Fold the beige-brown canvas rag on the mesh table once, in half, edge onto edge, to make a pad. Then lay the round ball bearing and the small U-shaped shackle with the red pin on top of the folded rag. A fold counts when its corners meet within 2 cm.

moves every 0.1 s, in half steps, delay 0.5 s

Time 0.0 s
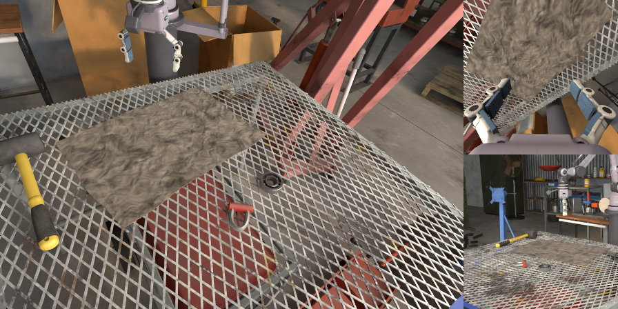C545 R465586407500600500401500513106

hold
R497502496500498500500
R494506490502492501492
R487514477502484501500
R481524464504476502492
R476530455505470503500
R475532450506466501492
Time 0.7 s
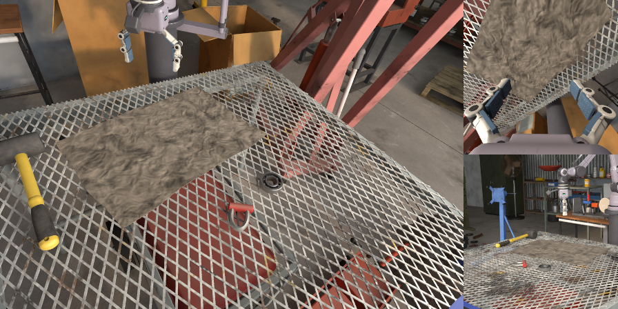C545 R465586407500600500401500512106

R471532448506464501500
R471532448505464503492
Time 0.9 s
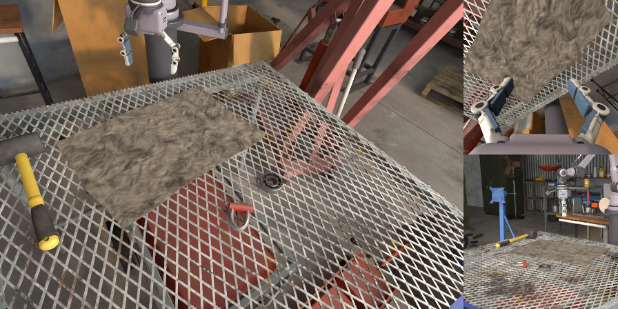C545 R463589403499600502400499504096

R471532448504464502500
R471532448504464502493
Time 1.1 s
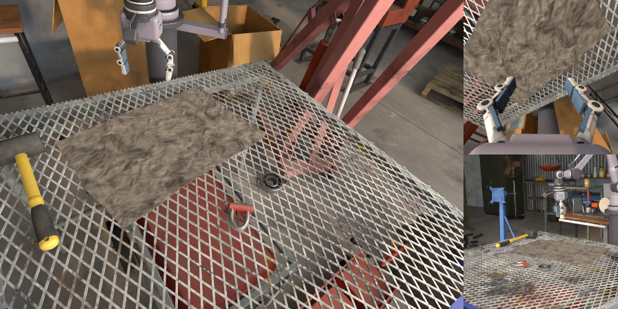C545 R461591399498600503400498495092

R471532448505464503500
R473534449505464503492
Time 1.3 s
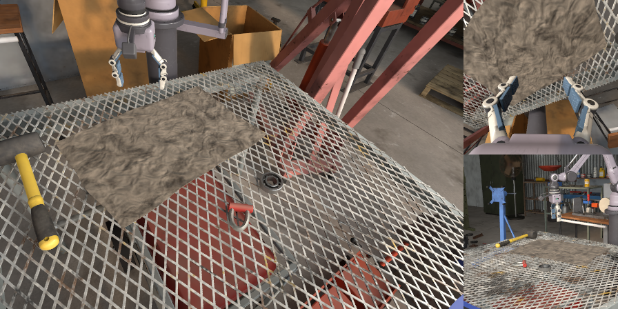C545 R458595394498600505402499482084

R473532449505464503500
R472532451505464503494
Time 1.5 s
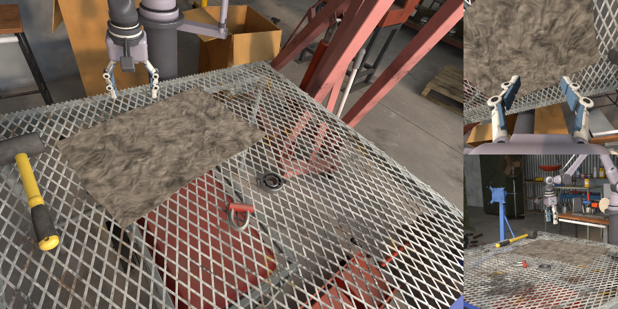C545 R454599387496600507406499465074

R471534448504468502500
R470536443502472501497
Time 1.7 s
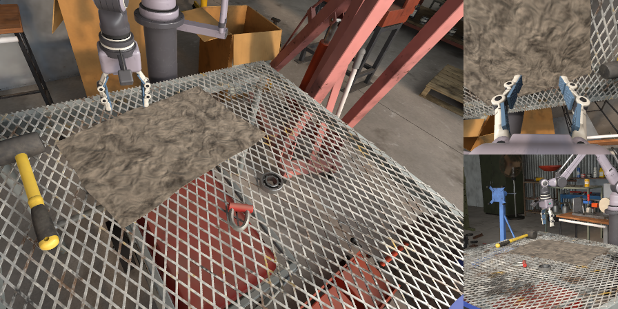C545 R452602382494599508411499455071

R468540437502482501500
R466544434
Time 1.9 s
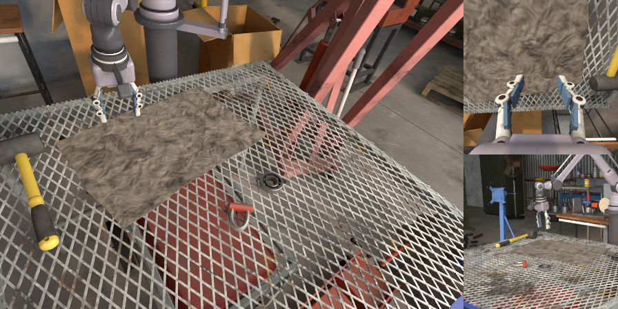C545 R449605376492599510418499443063

R470538443
R478526461
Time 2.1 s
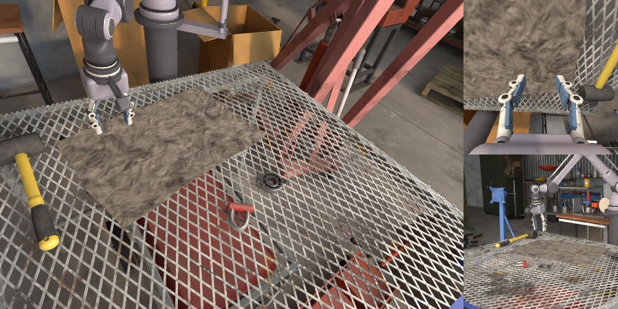C545 R446609371490599510425500433058

R488514480
hold
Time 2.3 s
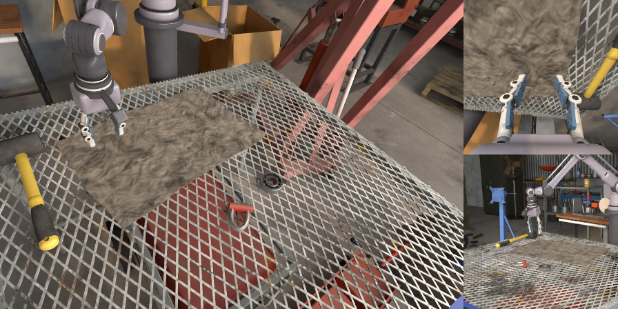C545 R442614364490599511431500428055

hold
hold
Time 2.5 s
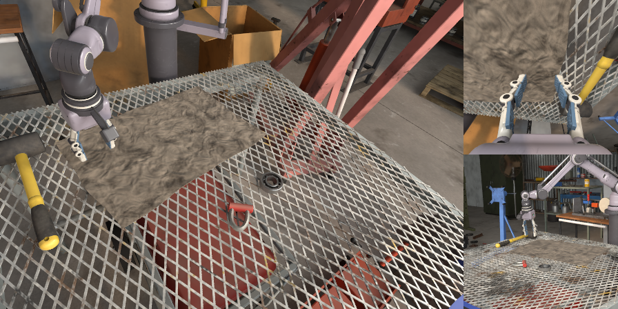C545 R439618357489599511431501428055

hold
R501508498
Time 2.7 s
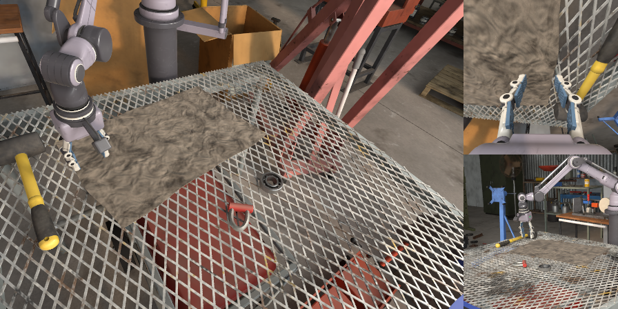C545 R438620355489599511431500428055

R501518498498500499500
R501530498
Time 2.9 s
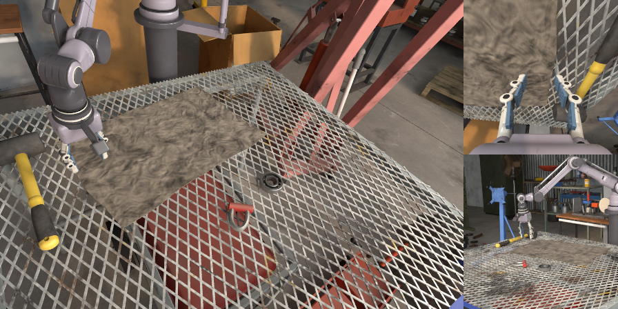C545 R437620355489599510431500428055

R500540496498500499500
R502538496499498497500
R501528498
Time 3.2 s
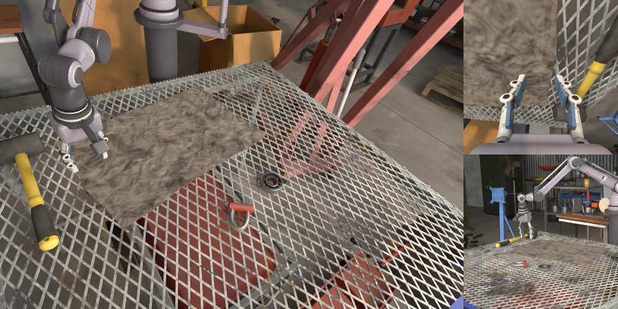C545 R437620354489599510431500428055

R500520500498500499500
R500516500
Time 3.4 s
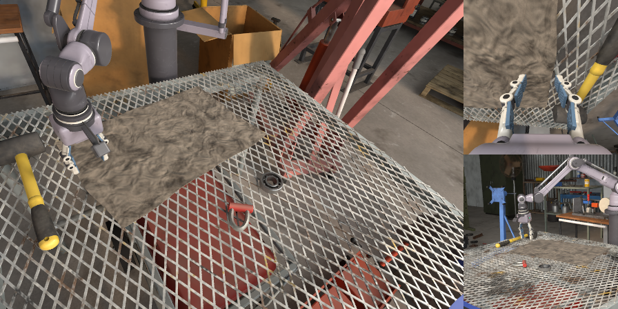C545 R438622354490599510431500428055

R500508500
hold
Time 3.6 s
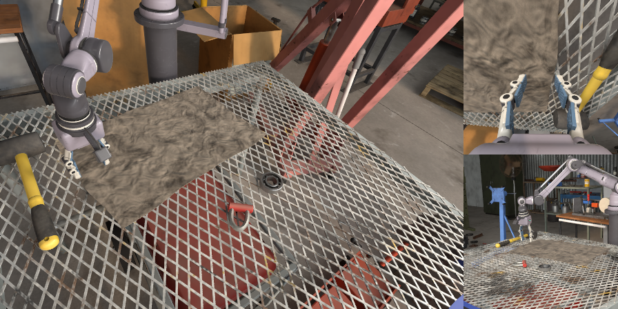C545 R438627354490599509431500428055

R500500500
hold
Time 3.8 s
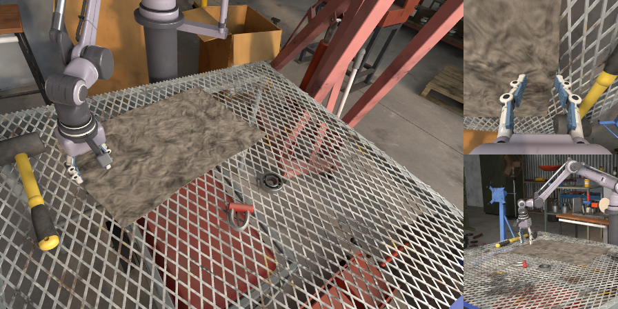C545 R438630354491599509432500427055

hold
R500504500
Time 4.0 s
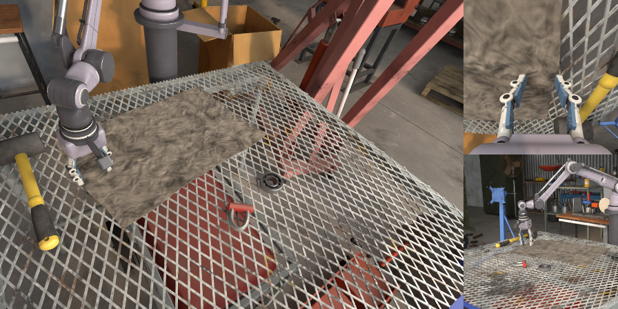C545 R438631354491599508431500427055

R500506500
hold
R500502500500500500497
R500502500500500500496
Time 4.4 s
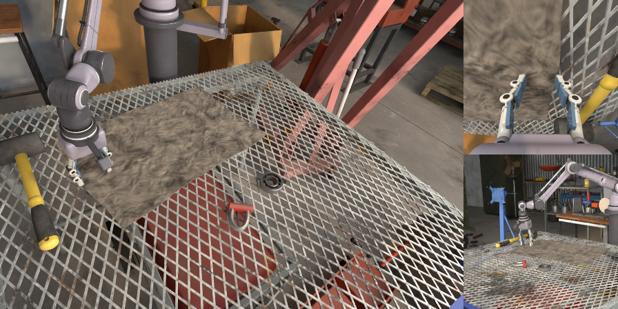C545 R438631354491599508431500427055

R500502500500500500508
hold
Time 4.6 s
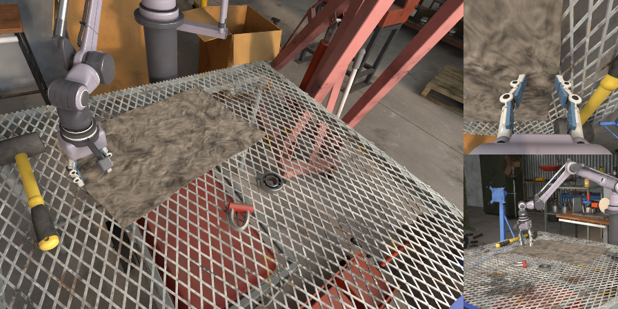C545 R438632354491599508431500427055

hold
hold
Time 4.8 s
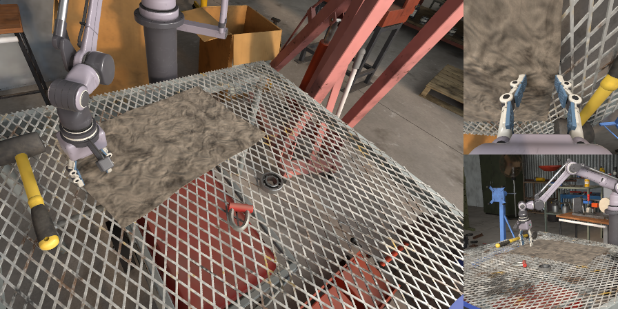C545 R438632354491599508431500427055

hold
R498504499500500500490
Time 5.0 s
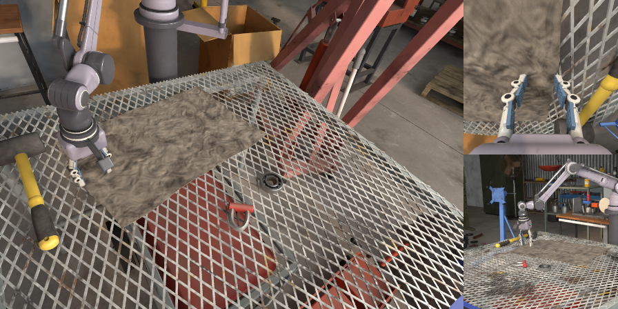C545 R438632354491599509431500427052

R496504498500500500490
R496502495499500502490
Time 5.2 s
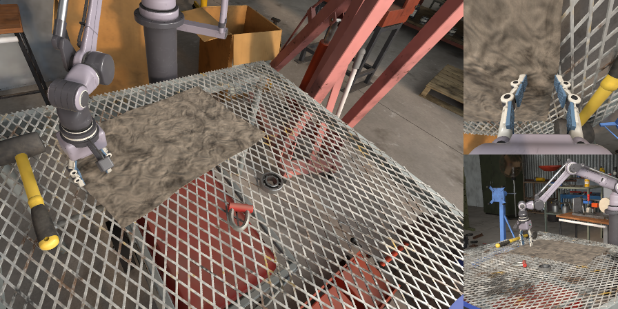C545 R438632354491599509431500427054

R496504495499500502490
R496504495500500500490
R496504495500500500490
R496506495499500502490
